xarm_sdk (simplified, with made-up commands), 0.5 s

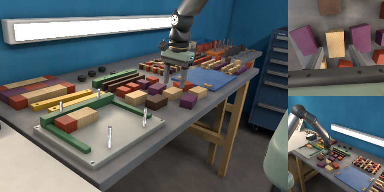R 512 -77 59, 0 0 -100, 100 -3 0, 58. Base. Camera 100 683 351, 54 -75 -38, -79 -60 7
arm.set_servo_cartesian([512.4, -77.2, 58.9, 179.8, 0.0, 88.6])
arm.set_gripper_position(445)
base.move(0.0, 0.0, 0.0)

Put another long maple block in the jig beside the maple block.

arm.set_servo_cartesian([511.9, -76.1, 28.5, 179.9, 0.0, 88.5])
